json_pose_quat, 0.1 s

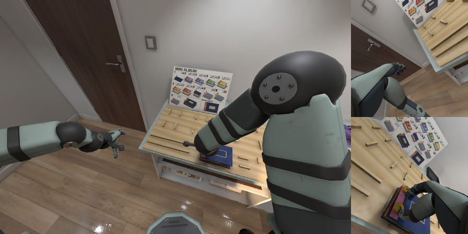R 432 -170 84, 0 1 -100, 85 -52 0, 33, tips 12 16 104, 20 62 105, 5 62 105, -8 34 55. L 457 248 117, -1 1 -100, -100 -1 1, 81, tips 13 25 94, 18 -104 95, 4 -105 96, -11 -105 93. Base. Camera 135 -2 617, 71 -4 -71, -6 -100 0
{"right": {"position": [0.432, -0.170, 0.084], "rotation": [0.002, -0.873, -0.489, -0.001], "gripper": 0.033, "thumb": [0.012, 0.016, 0.104], "index": [0.020, 0.062, 0.105], "middle": [0.005, 0.062, 0.105], "ring": [-0.008, 0.034, 0.055]}, "left": {"position": [0.457, 0.248, 0.117], "rotation": [0.002, 0.710, -0.704, -0.006], "gripper": 0.081, "thumb": [0.013, 0.025, 0.094], "index": [0.018, -0.104, 0.095], "middle": [0.004, -0.105, 0.096], "ring": [-0.011, -0.105, 0.093]}, "base": [0.000, 0.000, 0.000]}

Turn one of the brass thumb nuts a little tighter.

{"right": {"position": [0.446, -0.175, 0.084], "rotation": [0.001, -0.799, -0.601, -0.002], "gripper": 0.034, "middle": [0.005, 0.063, 0.105]}, "left": {"position": [0.458, 0.247, 0.117], "rotation": [0.002, 0.710, -0.704, -0.007], "thumb": [0.013, 0.026, 0.094], "index": [0.018, -0.103, 0.095], "ring": [-0.011, -0.104, 0.093]}}
